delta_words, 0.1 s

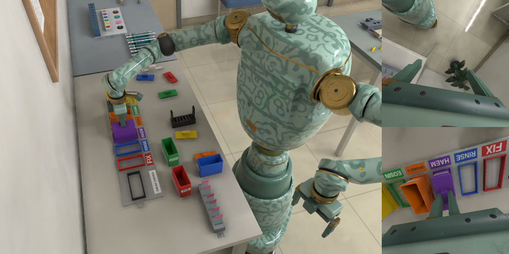R -284 948 966, 0 100 -1, 29 0 -96, 13. L 353 862 480, -1 100 0, 53 1 -85, 110. Base. Camera 1039, 0 71 70, 100 0 0

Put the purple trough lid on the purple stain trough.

R down 1 open 11 L right 0 B500500500
